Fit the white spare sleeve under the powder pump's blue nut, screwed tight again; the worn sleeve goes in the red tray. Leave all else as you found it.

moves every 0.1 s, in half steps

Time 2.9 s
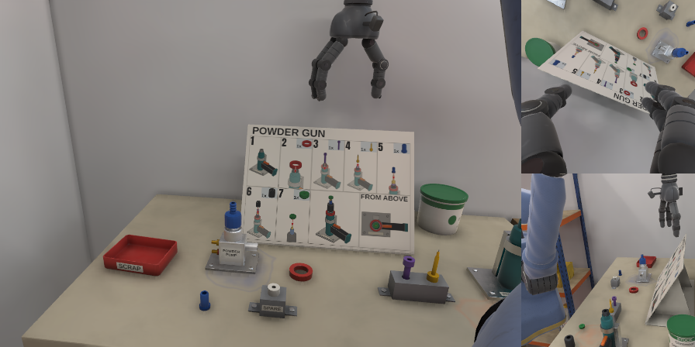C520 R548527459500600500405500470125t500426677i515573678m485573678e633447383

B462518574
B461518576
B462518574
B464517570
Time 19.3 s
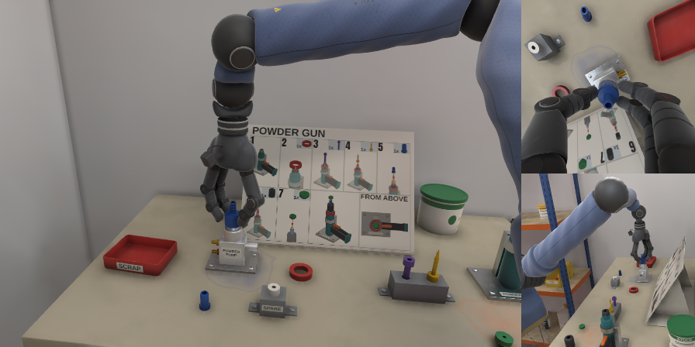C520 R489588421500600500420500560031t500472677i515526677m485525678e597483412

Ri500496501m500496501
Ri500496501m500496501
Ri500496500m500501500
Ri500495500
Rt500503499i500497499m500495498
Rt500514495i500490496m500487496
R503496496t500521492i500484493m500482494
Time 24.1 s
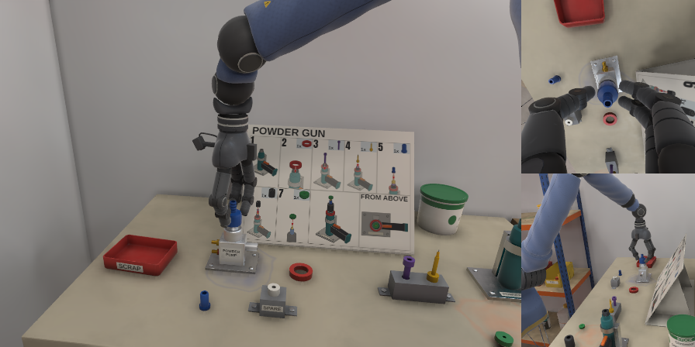C520 R489587422500600500535500594042t500466676i515529678m485531678e586451381

Rt500501501
R500498498500508500500
R500498498500546500500
R503498496500582500500
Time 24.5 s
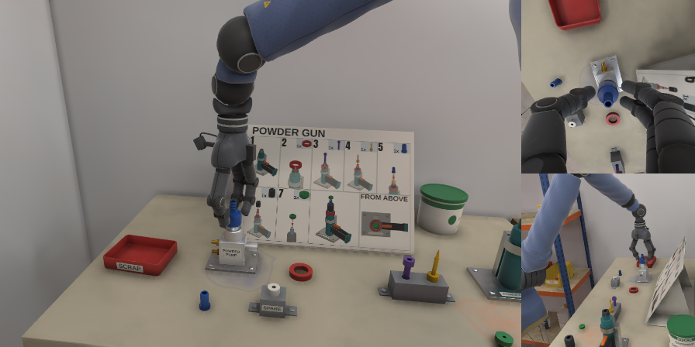C520 R489587421500600500548500588042t500467677i515532678m485532678e586452383

R503496496500598500500
R500496498500602500500
R499498496500602500500
R501498496500602500500
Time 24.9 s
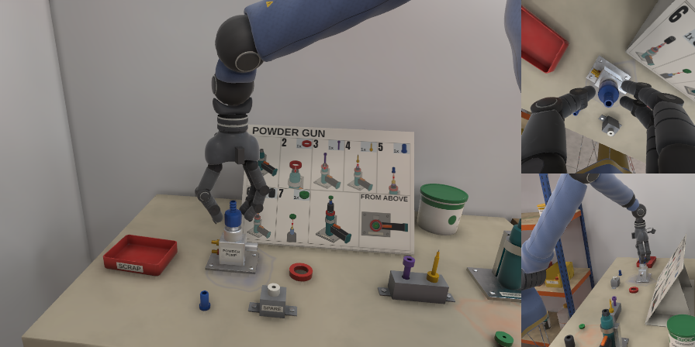C520 R489587421500600500595500532042t500467677i515532678m485532678e589458389

R501498496500602502500
R500496498500598502500
R502498498500598500500
R501498496500596500500
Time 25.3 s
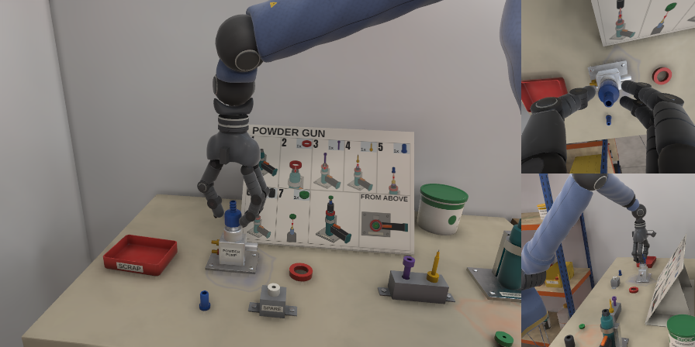C520 R489587421500600500591500459042t500467677i515532678m485532678e593463395

R501498496500596500500
R501496496500596500500
R500496498500598500500
R500498498500596500500
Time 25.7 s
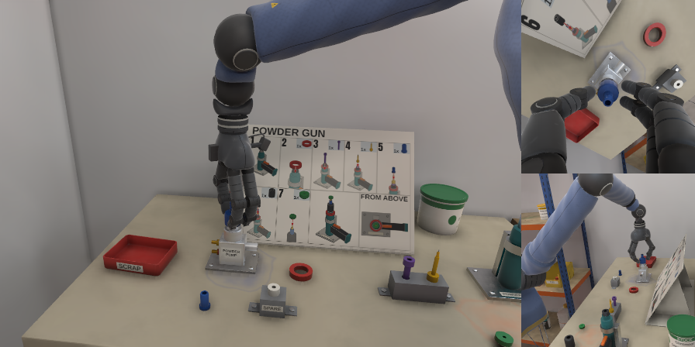C520 R489587421500600500541500409042t500467677i515532678m485532678e594468400

R501498496500596500500
R501498496500598502500
R501498496500596502500
R502498498498596500500
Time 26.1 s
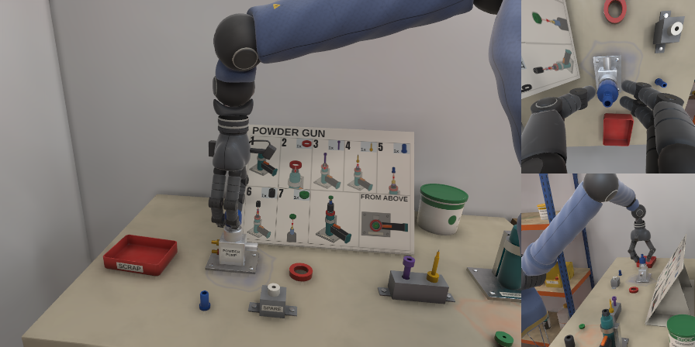C520 R489588421499600500470500404042t500467677i515532678m485532678e596473404

R500498498498596500500
R501496496500596500500
R503498496500596500500
R501498496500596500500
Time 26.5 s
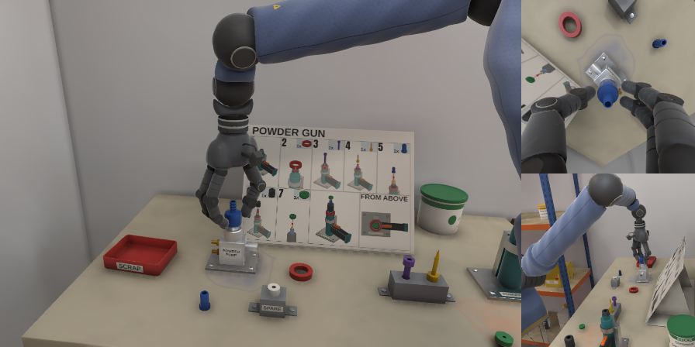C520 R489588421500600500411500455042t500467677i515532678m485532678e597478408

R501498496500598500500
R501498496500598502500
R500496498500598502500
R502496498500596500500
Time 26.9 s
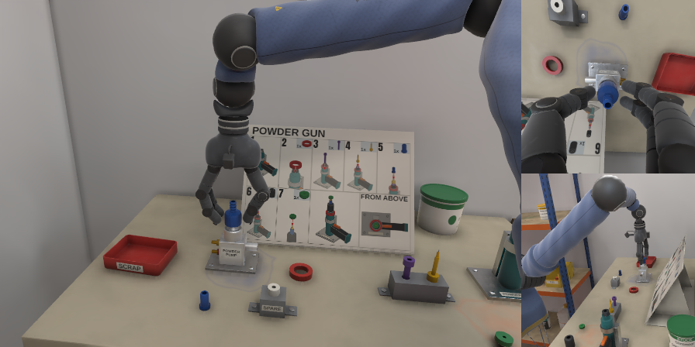C520 R489588421500600500404500527042t500467677i515532678m485532678e597482411

R501498496500592500500
R501498496500564500500
R501498496500526500500
hold
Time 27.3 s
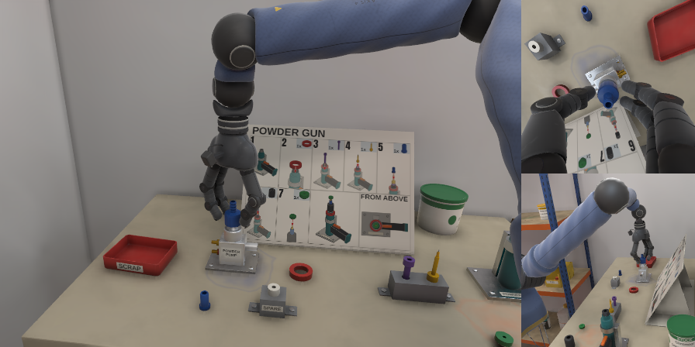C520 R489588421500600500420500560042t500467677i515532678m485532678e597483412

hold
R500496498
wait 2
Rt500503500i500498500m500498500
Rt500505500i500495500m500495500
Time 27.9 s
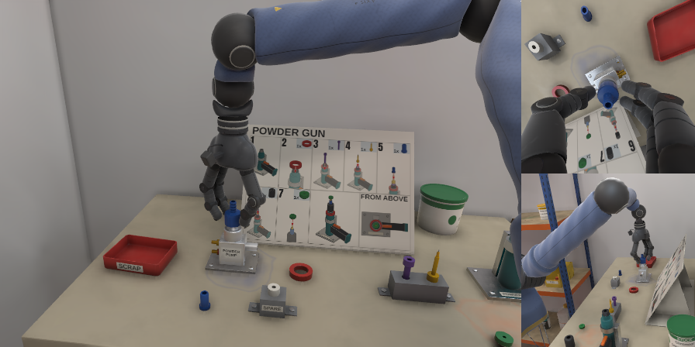C520 R489588421500600500420500560040t500468677i515531678m485531678e597483412

Rt500505500e500496498
R500496498t500505500i500495500m500495500
Rt500501500i500496500m500495500
Ri500496500
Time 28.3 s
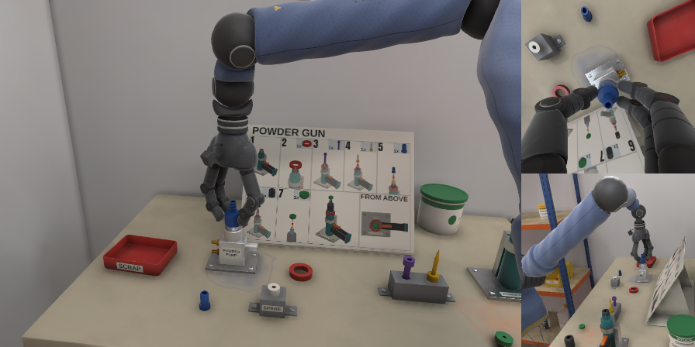C520 R489588421500600500420500560031t500471677i515525678m485525678e597482411

Ri500496500m500496500
Ri500496500m500495500
Ri500496500
Rt500504499i500499500m500499500
Rt500515495i500491497m500491497
Rt500526490i500483493m500483493
R502498498500498500500t500530487i500479491m500478491
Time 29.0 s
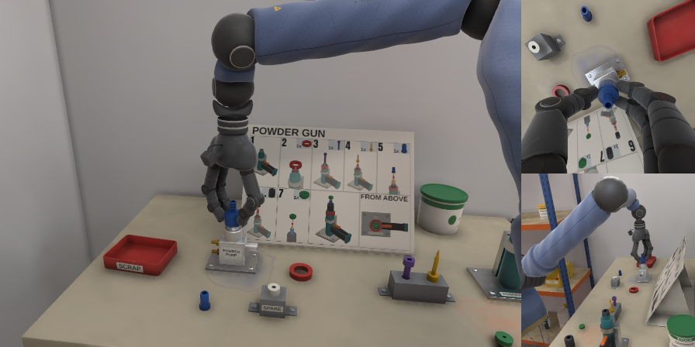C520 R489588421500600500420500560025t500473676i515521677m485521678e597482411

R500496498500468500500t500528488
R500494498500430500500t500528488i500479492
R500494498500408500500
R500494498502402500500
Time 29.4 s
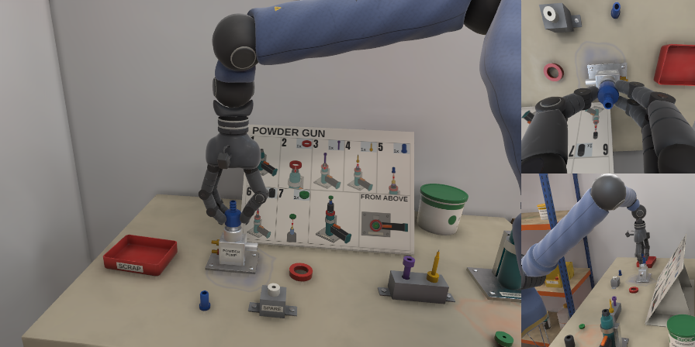C520 R489588421500600500401500512024t500474676i515520677m485521677e597480410

R500492500502402500500
R500492500500402500500
R500492500500402498500
R498492498502402498500
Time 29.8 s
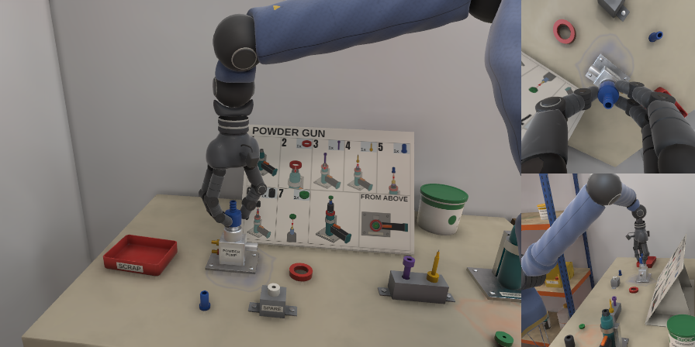C520 R489588421500600499418500443024t500474676i515520677m485521677e596476406

R498490498502402500500
R498490498502404500500
R498490498502402500500
R498488498502402500500
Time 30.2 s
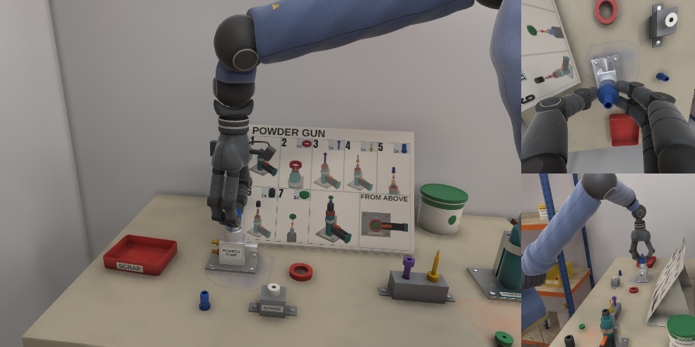C520 R489588421500600500476500403024t500474676i515520677m485521677e595471402

R498488498500402500500
R498488498502404500500
R498488498502402500500
R498488498502402500500
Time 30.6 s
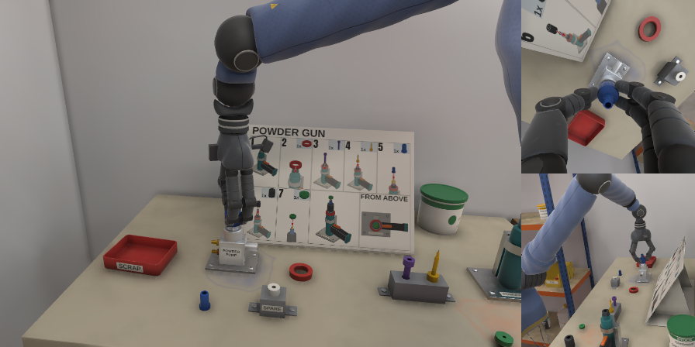C520 R489588421500600499546499411024t500474676i515520677m485521677e594466398

R498488498502400500500
R499488496502400500500
R499488496502400500500
R499488496502400500500
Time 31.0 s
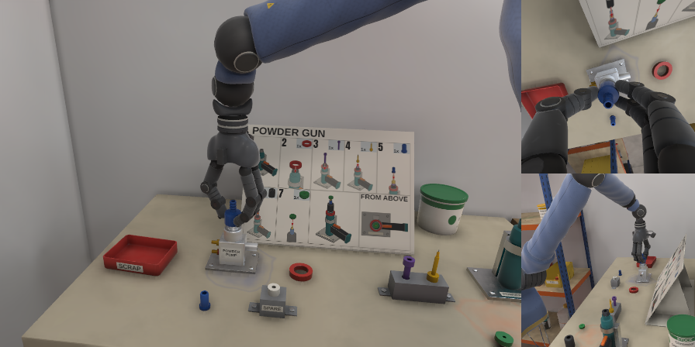C520 R489588422501600500594499467024t500474676i515520677m485521678e591460392

R499488496502398500500
R499488496500398500500
R501488496500398500500
R501488496500398502500
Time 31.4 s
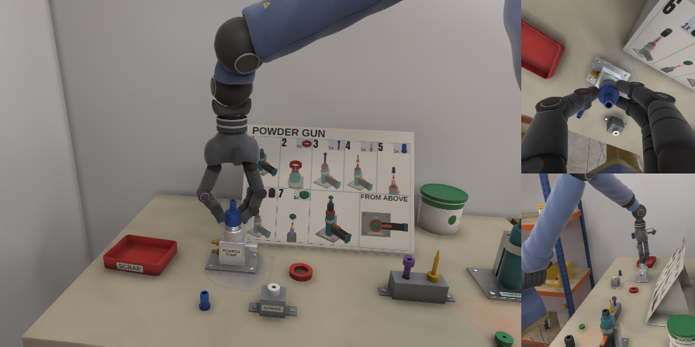C520 R489588421501600500591499541024t500474676i515520678m485521678e587455386

R501488496500398502500
R501488496502402500500e489486482
R501488496502402500500e495496493
R500488498500428500500e500502502
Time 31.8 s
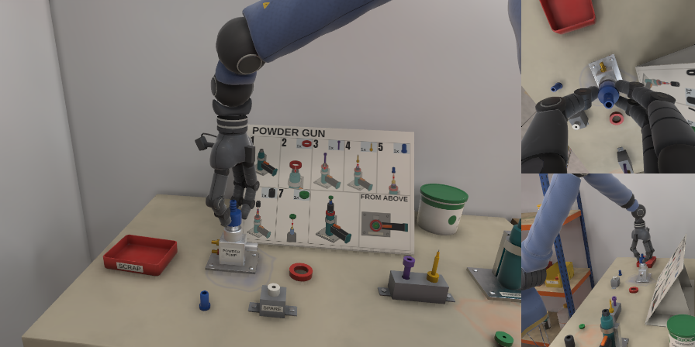C520 R489588421500600500542500591024t500474676i515520678m485521678e585451381

R500488498500466500500
hold
hold
Rt500520492i500485494m500484494
Rt500506499i500496499m500495499
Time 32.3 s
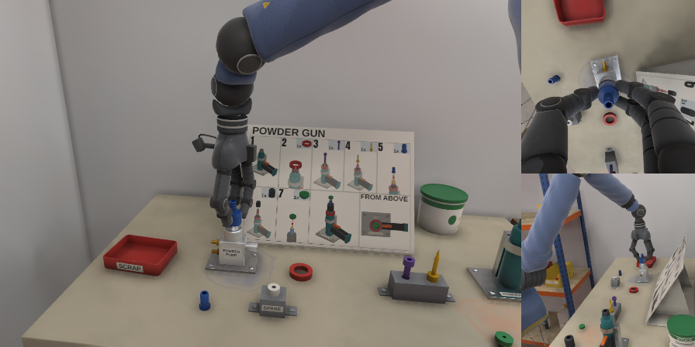C520 R489587421500600500535500594025t500474676i515520678m485521678e585451381

Rt500499500i500501500m500501500
Rt500498500i500502500m500502500
Rt500497499i500503499m500503499
Rt500497499i500505499m500504499
